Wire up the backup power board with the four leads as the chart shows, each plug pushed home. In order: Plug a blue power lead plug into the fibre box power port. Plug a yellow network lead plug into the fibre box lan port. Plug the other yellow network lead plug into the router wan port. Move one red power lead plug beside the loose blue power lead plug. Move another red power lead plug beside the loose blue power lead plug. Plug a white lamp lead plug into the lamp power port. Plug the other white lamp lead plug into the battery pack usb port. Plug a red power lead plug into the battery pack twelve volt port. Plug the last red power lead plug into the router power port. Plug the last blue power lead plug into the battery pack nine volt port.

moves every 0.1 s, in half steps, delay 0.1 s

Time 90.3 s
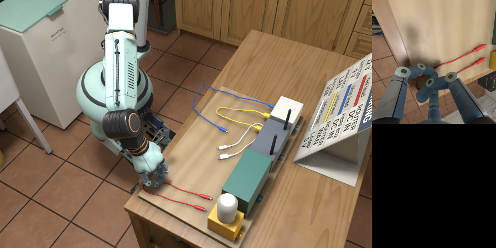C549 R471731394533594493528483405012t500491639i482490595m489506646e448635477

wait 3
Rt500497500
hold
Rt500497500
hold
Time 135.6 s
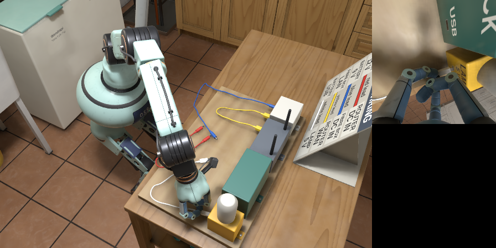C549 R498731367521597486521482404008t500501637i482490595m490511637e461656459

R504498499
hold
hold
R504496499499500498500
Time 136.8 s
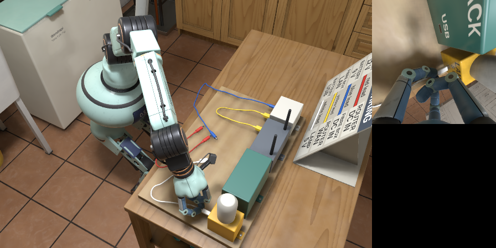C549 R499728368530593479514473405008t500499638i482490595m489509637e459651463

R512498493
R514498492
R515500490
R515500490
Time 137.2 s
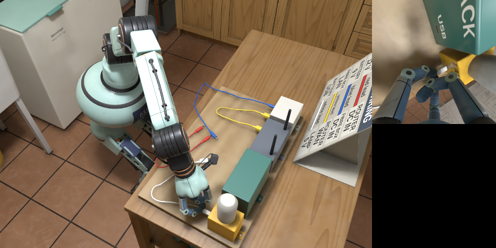C549 R500728367530593478512473404008t500499639i482490595m489509637e459651463

hold
Rt500511492m508494495
R511500491
hold
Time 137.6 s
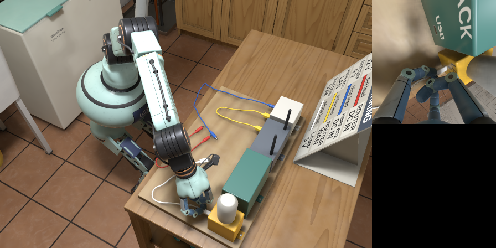C549 R501728367529593478512473404008t500498639i482490595m488508637e460651463

hold
hold
hold
hold
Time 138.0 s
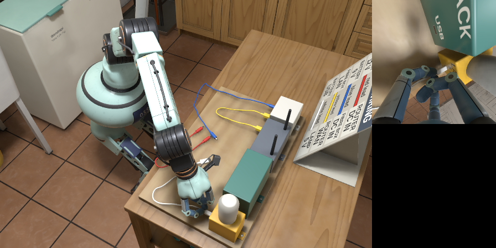C549 R501728366530593478512473404008t500498639i482490595m489508637e460652462

Rt500495499m496502499
Rt500493501m495502499
Rt500493501m490504504
Rt500493501m490504505
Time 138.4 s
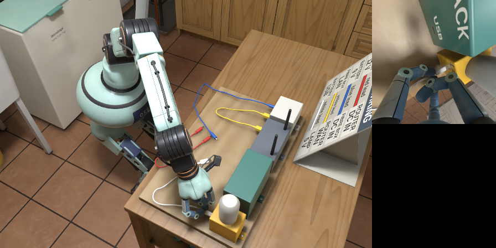C549 R502728366530593478512473405015t500492639i482490595m484510637e460652462

Rt500493501m499500503
Rt500493501m504498502
Rt500493500
Rt500493500m503498501
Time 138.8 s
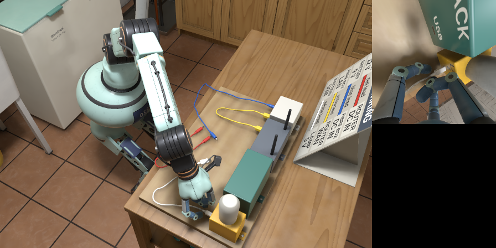C549 R502728366530593477512473405022t500484640i482490595m483510642e460652462

Rt500493500m501499502
Rt500493500m500500502
Rt500496499m499501502
Rt500499499m498501503
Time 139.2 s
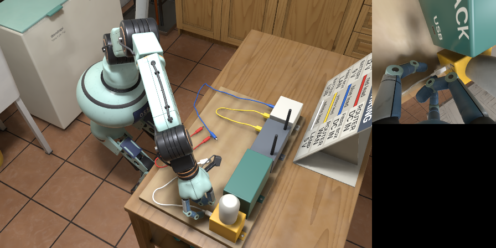C549 R502728366530593477512473405027t500476640i482490595m483510644e460652462

R497498502t500511493i509505519m505497492
R478490515t500504493i530517533m500500488
R457480529500496500500t500501495i530517531
R446462551506480501500i523513518
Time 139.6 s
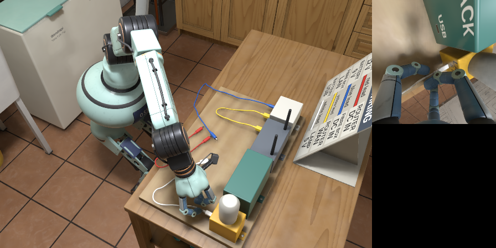C549 R499727368530593477513473405009t500482633i497499620m485509635e459650463

R450450565511462501500i515508509
R476456583511452501500i508505504
R506472595510450497500
R528492600511450494500
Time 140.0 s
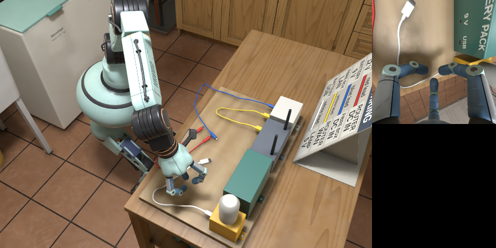C549 R492718384534594491538478410024t500479633i517510632m482510633e454641471

R537512598509452493500
R537536591510454490500
R533552581508458488500
R524554553505474491500
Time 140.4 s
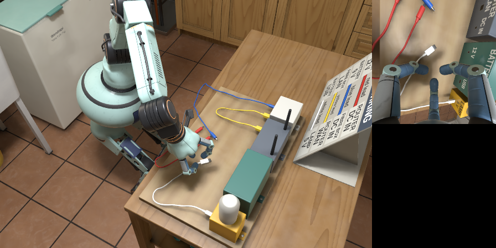C549 R500724407540591511568479430025t500479633i518511633m482510633e456636479

R511544524
R503526510
hold
R500500500
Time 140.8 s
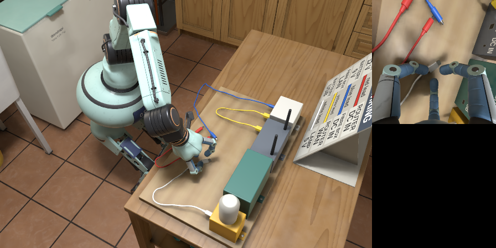C549 R501730410542590514570478432025t500479633i518511633m482510633e457637478

hold
Ri496497502
hold
Ri492495495
Ri492495494
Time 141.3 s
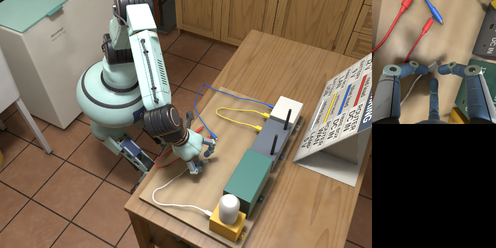C549 R501730410542590514570478432023t500479633i515508634m482510633e457637478

Ri492495494
Ri492496494
Ri493496493
Ri493496493
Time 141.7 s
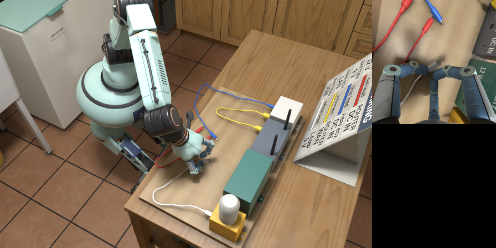C549 R501730410542590514570478432015t500480633i504503626m482510633e457637478

Ri493496493
Ri494496493
Ri494497492
Ri494497492
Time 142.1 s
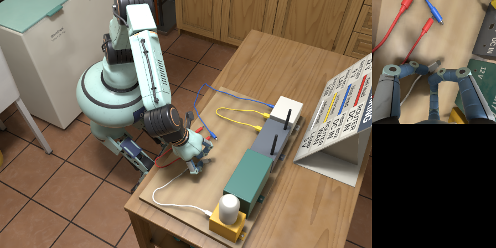C549 R501730410542590514570478432014t500480633i497498617m482510633e457637478

Ri495497492
R500502500500498500500i495497492
R500504500500496500500i496497492
R499508498498494501500i496498493
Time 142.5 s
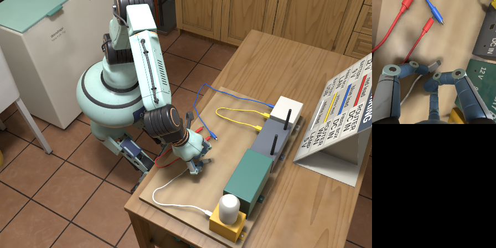C549 R501730410541590515571478433019t500480633i490494606m482510633e457637478

R497510500498492501500i496498494
R497510500500492500500i496498495
R499510498i496498495
R500510500i496498495
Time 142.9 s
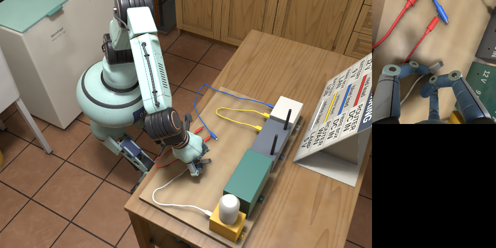C549 R501732410540590516574478436023t500480633i485492600m482510633e457638476

R500510500i497498496
R500510500i498499497
R500508500
R500506500
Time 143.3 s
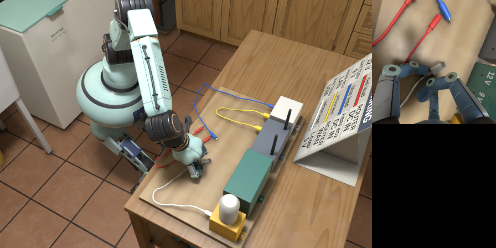C549 R501734410540590516574478436025t500480633i482490596m482510633e457639476

R500504500
R500504500
hold
R500504500
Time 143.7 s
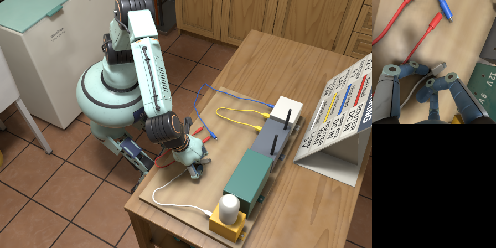C549 R501735410540590516574478436025t500480632i482490595m483511632e457639475

hold
R500500500
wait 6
R500498500
hold
hold
hold
Rt500505505m504497502
hold
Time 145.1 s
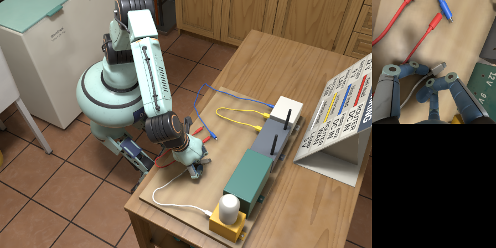C549 R501735410540590516574478436025t500480633i482490595m482510633e457639475

Rt500506504m504497502
Rt500506503m505497501
Rt500507502m505497500
Rt500508500m506497499
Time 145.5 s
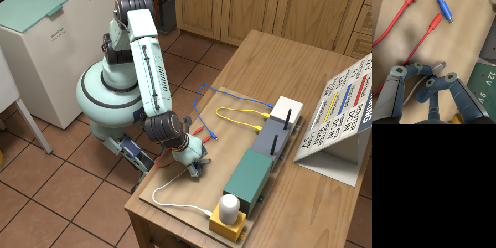C549 R501734410540590516574478436017t500487638i482490595m487507635e457639475

Rt500511496m507497498
Rt500513493m507496497
Rt500513492
Rt500513492
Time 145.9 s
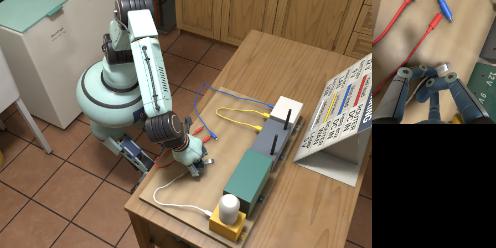C549 R501735410540590516574478436009t500496637i482490595m491508636e457639475

Rt500513492
Rt500513492
R500496500t500513492
R500476497m506491495
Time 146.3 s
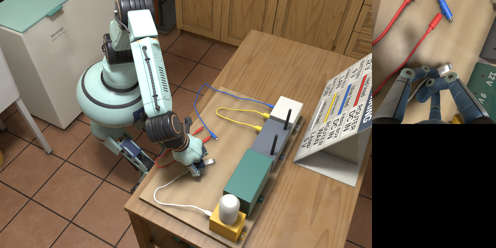C549 R501735410540590516574478436007t500500637i482490595m491511637e457639475

R500452490500506503500
R497438474496526511500
R498438458494544518500
R501456440491554517500
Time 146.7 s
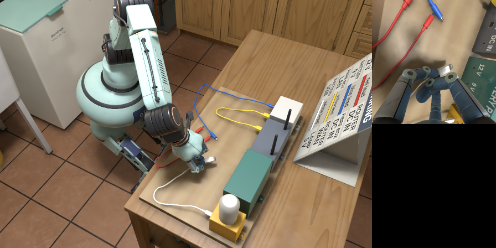C549 R501726407538592512569480430009t500501638i482490595m491512637e457637478

R507480428490560513500
R516512426488560507500
R523536439485554504500
R522542457488536502500
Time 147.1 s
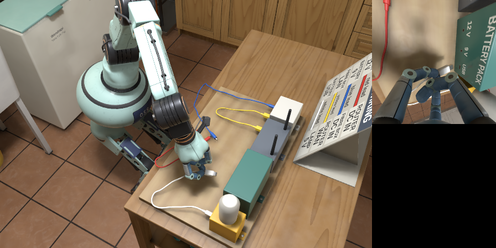C549 R502721392530595491536480409009t500501638i482490595m491512637e458638478

R518534478494514499500
R510522490497504500500
hold
hold
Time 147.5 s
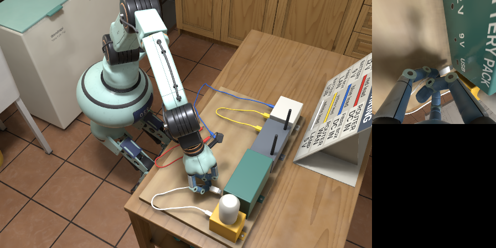C549 R505729385527595482521476405009t500501638i482490595m491512637e461641475

hold
R502500499
R512496496498494504500
R522494495499490508500
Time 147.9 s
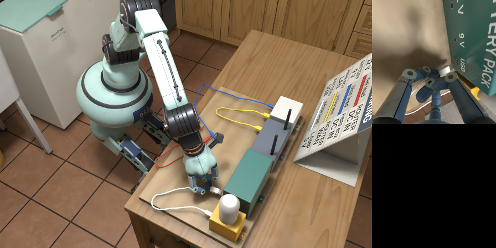C549 R506728385526595481521476405009t500501638i482490595m491512637e461641475

R519498495
R508500497500498503500
R502500499
hold
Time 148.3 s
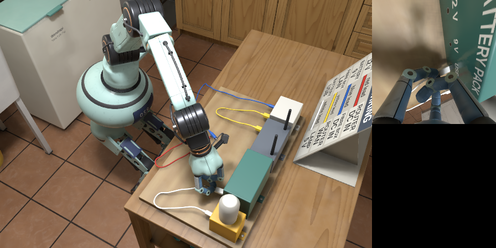C549 R509728384523596482526476407009t500501638i482490595m491512637e463643473

hold
R500502500
R502502499
R502502499
R502504499
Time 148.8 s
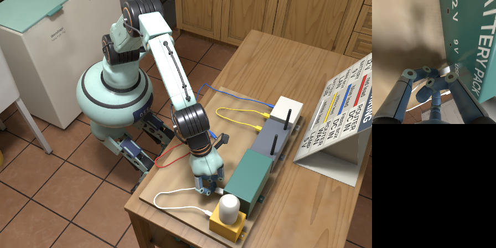C549 R509728384523596482526476407009t500501638i482490595m491512637e463643473

hold
R499502498
R500502497
R500504497
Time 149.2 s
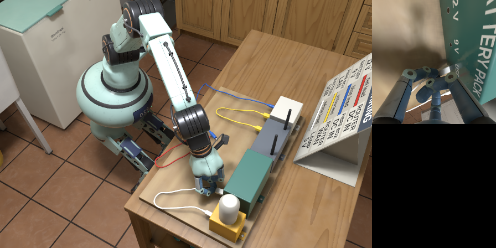C549 R509729384524596482526476407009t500501638i482490595m491512637e464644473

R500504497
R498502497
hold
R502498499
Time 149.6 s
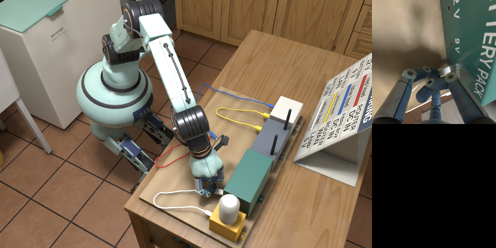C549 R509729384524596482526476407009t500501638i482490595m491512637e464644472

R503496500
R504496502
R504498499
R504500499
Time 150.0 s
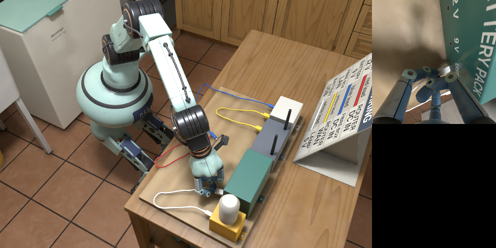C549 R509729384523596482526476407009t500501638i482490595m491512637e464644473

hold
hold
R503500500499500498500
R504498502498500494500
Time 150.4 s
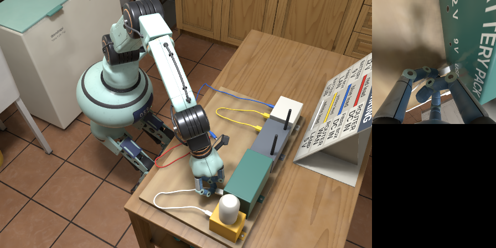C549 R509729384523596482526476407009t500501638i482490595m491512637e464644473

R505496503495500491500
R507496502494502489500
R507498499494504492500
R508498497496506495500
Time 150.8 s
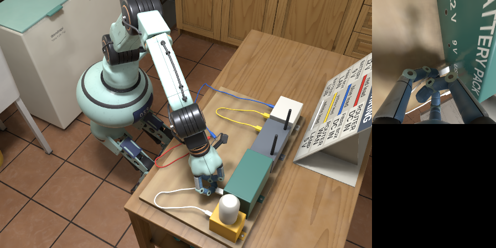C549 R510728384529593479524471407008t500501638i482490595m490511637e462641475

R509500495498506497500
R509498493499506498500
R509498493500506500500
R512498493
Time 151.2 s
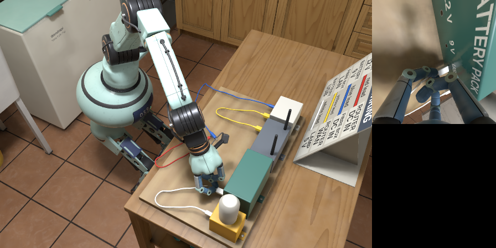C549 R510728384529593476519470406008t500500638i482490595m490511637e463641475

R514500492499502498500t500510492
R513500490
R513500490m508493495
hold
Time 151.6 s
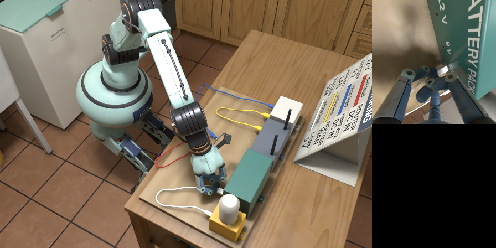C549 R511728383529593476518470406008t500499639i482490595m489509638e463642475

hold
Rt500494499m496503499
Rt500493501m494502500
Rt500493501m490503504
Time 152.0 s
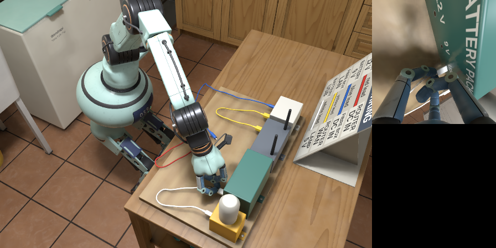C549 R512728383529593476518470406010t500496638i482490595m488508637e463642475

Rt500493501m490505505
Rt500493501m493505504
Rt500493500m500500502
R500500500t500493500m505498501
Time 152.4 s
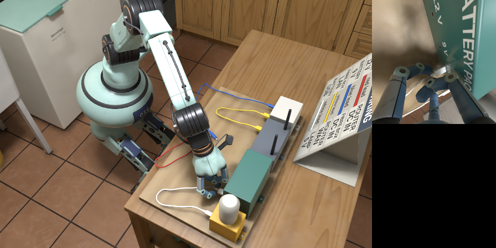C549 R512728382529592476518470406025t500486640i482490595m478513642e463642474

Rt500493500m504497501
Rt500493500m504498501
Rt500494500m502499502
Rt500496499m501500502
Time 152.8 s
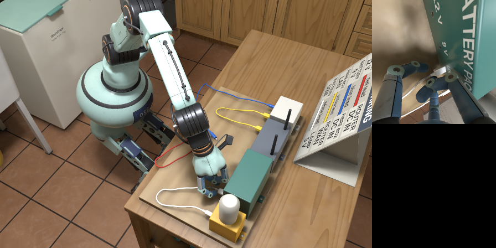C549 R512728382529592476518470406026t500478640i482490595m482511643e463642474

Rm499500502
R497498502t500503494i509505516m500500493
R477490513t500504494i530517533m500500488
R457480526501496502500t500503495i530517532
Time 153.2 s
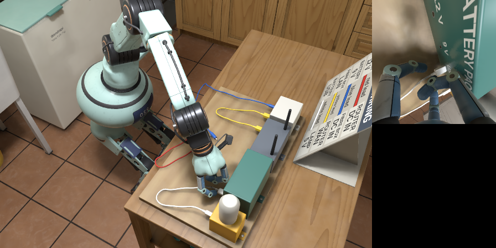C549 R512728383529592476518470406023t500478636i486492604m483510641e463642475

R447466542507476505500
R445458554510454510500i515508509
R461460567513440510500
R483466578513438507500i505503502
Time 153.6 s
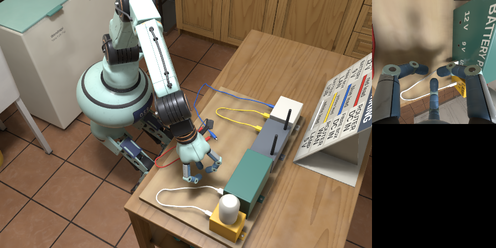C549 R500719396530595490546476414024t500479633i516509632m482511633e457635482

R498480584514438504500
R507494589516436500500
R513508587515438496500
R514522586514438492500
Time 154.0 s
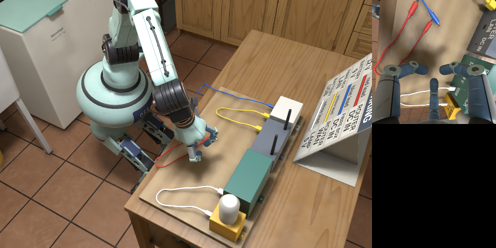C549 R501717412529595509576483437025t500479633i518510632m482511633e457632485

R516536582514440489500
R513548571513448487500
R509550547508468491500
R505542522
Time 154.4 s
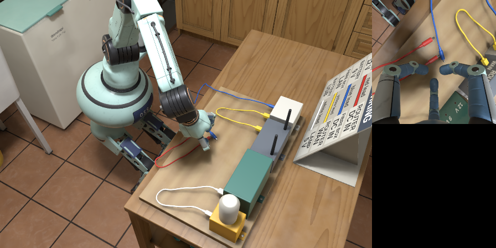C549 R504726430529591529594479472025t500479633i518510632m482511633e459633486

R500526510
R500508503
hold
hold
Ri496497501
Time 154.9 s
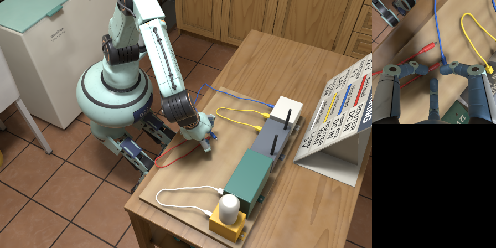C549 R504730431529591530594479472025t500479633i518510632m482511633e459633485

hold
Ri492495494
Ri492496494
Ri492496494
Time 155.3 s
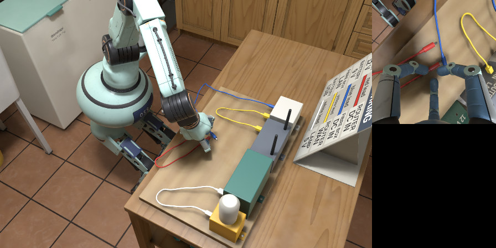C549 R504730431529591530594479472020t500479633i512506630m482511633e459633485

Ri493496494
Ri493496493
Ri493496493
Ri494496493
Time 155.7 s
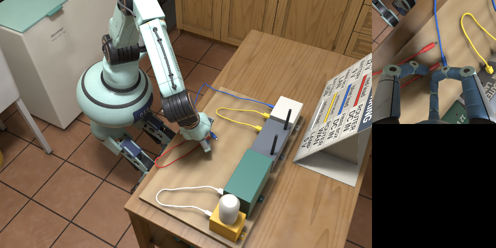C549 R504730431529591530594479472014t500479633i503502622m482511633e459633485

Ri494497493
Ri494497492
Ri495497492
Ri495497492
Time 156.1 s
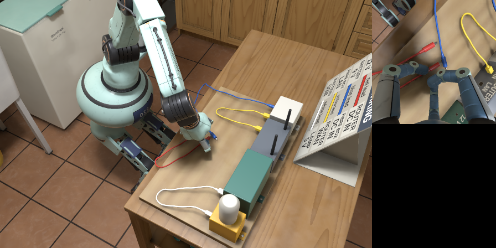C549 R504730431529591530594479472015t500479633i495498614m482511633e459633485

R500504500i496497493
R503510500i496497494
R503512500i496498495
R503510500500502500500i496498495
